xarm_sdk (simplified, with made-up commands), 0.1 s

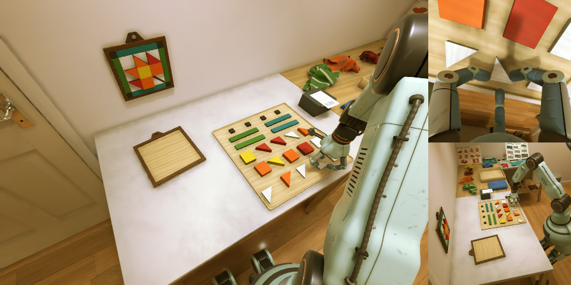R 252 -386 27, 1 -1 -100, -16 -99 1, 35, tips 0 -25 133, 22 13 133, -22 13 133. Base. Camera 45 177 664, 58 -27 -77, -43 -90 0
arm.set_servo_cartesian([252.3, -386.4, 26.6, 179.7, -0.5, -9.2])
arm.set_gripper_position(207)
arm.move_thumb(0.0, -25.0, 132.8)
arm.move_index(22.2, 12.8, 132.9)
arm.move_middle(-21.8, 13.0, 132.9)
base.move(0.0, 0.0, 0.0)

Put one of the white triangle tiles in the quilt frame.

arm.set_servo_cartesian([252.8, -385.5, 24.6, 179.7, -0.5, -9.2])
arm.set_gripper_position(208)
arm.move_index(22.4, 13.0, 133.0)
arm.move_middle(-22.1, 12.5, 133.0)
base.move(-0.1, -0.1, 0.0)
